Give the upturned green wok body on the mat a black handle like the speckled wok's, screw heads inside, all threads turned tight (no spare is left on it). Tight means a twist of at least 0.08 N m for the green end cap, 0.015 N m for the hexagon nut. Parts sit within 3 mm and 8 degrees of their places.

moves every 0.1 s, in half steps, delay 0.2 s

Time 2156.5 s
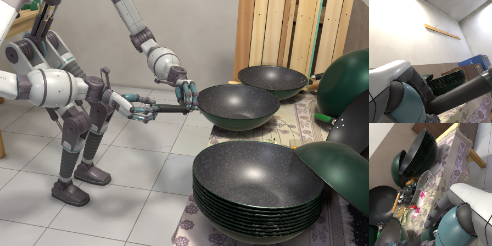C528 R473667604593518533526533409025t521530653i530573654m505578654e327617553 L507675618510562422460574554023t522464653i529421655m506420654e448648777

hold
Rt501506499i500496499m501498499
Rt500501500i500499500m500499500
Rt499500500i500501500m500501500
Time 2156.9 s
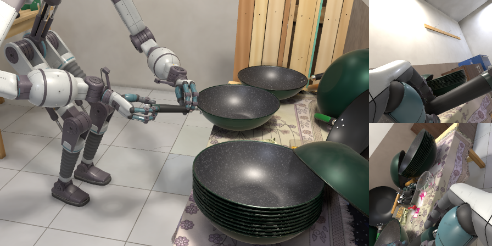C528 R473667604593518533526533409026t522529653i530573655m506578654e327617553 L507675618510562422460574554023t522464653i529421655m506420654e448648777

Rt499499500
Ri500501500m500502500
Rt499499500i500501500
Rt499496500i500504500m500504500
Rt499493500i499511500m500509500
Rt500492500i499518499m500509500
Rt500497500i499514499m500507500
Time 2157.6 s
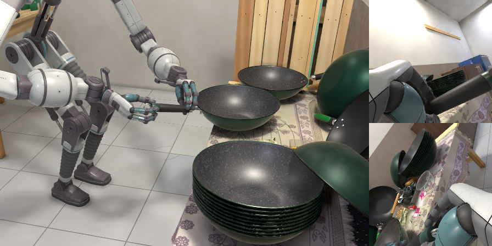C528 R473667604593518533526533409040t521523653i530581655m506585654e327617553 L507675618510561422460575553023t522463653i529420655m506420654e448648777

Rt501501500i500506500
Rt500503500
Rt500504500
Ri500499500
hold
